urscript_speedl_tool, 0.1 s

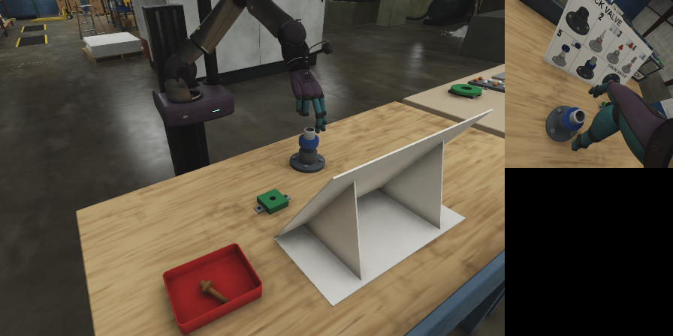R 152 363 776, 0 100 -1, 30 -1 -95, 96, tips 15 -12 123, 23 106 124, 6 106 125, -10 41 66, -21 39 59. Base. Camera 1374, -2 56 83, 100 4 0

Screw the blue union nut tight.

speedl(in_tool([0.001, -0.001, 0.061, 0.00, 0.00, -0.35]), a=5)
rq_move(38)
set_thumb([0.000, 0.000, 0.000])
set_index([0.000, -0.023, 0.002])
set_middle([0.000, -0.035, 0.000])
set_ring([0.000, 0.000, 0.000])
set_little([0.000, 0.000, 0.000])
set_base([0.000, 0.000, 0.00])
